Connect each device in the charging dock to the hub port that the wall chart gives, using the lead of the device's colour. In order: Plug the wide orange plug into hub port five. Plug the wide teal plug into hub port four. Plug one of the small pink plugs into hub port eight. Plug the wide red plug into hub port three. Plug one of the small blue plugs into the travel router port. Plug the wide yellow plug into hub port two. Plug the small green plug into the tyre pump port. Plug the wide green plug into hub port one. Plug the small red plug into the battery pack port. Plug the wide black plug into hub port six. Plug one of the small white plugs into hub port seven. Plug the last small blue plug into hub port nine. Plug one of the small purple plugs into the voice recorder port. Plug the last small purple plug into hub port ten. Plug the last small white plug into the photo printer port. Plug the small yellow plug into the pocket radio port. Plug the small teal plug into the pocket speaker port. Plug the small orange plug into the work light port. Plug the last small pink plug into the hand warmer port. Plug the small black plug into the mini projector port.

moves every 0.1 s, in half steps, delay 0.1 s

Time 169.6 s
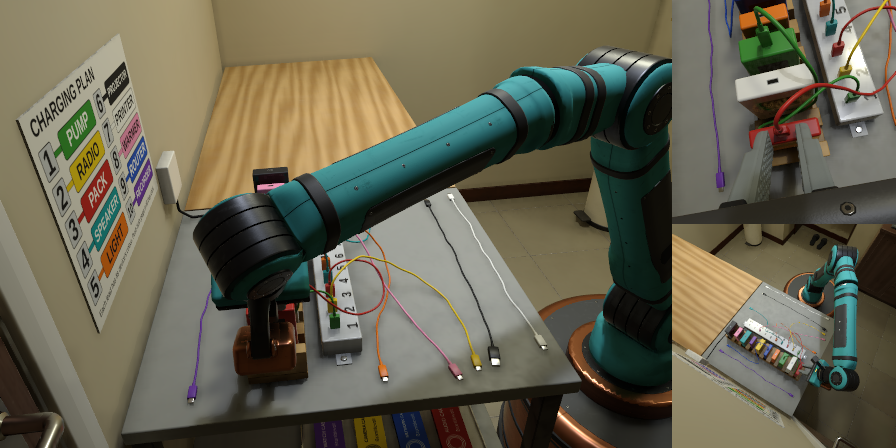C532 R472619387493581558599500511022

R502492500
R503486494
R504470486
R505450474
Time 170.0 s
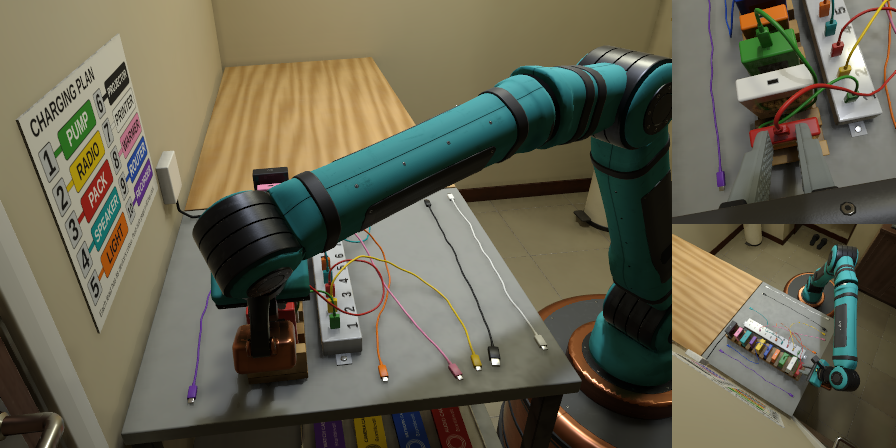C532 R473618387493581558599500511022

R509426471498500498500
R519404474494500495500
R542398487483496490496
R572408504468494482500
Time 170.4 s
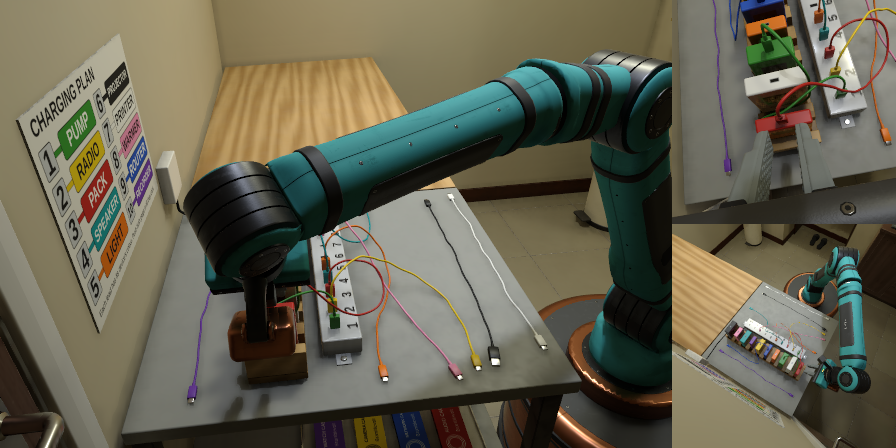C532 R474607382495582557599499511022

R606434520449490474500
R637466530434488467500
R657500535423484463500
R667528534417482462500
